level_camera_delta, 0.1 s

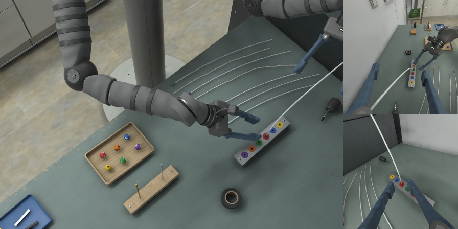R 243 1243 556, 85 53 0, 0 1 -100, 39. L 397 1043 611, -39 60 -70, -73 26 63, 124. Camera 1332, -1 90 44, 100 1 0

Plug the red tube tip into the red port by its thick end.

R491491500500499500500 L500500500500500500500
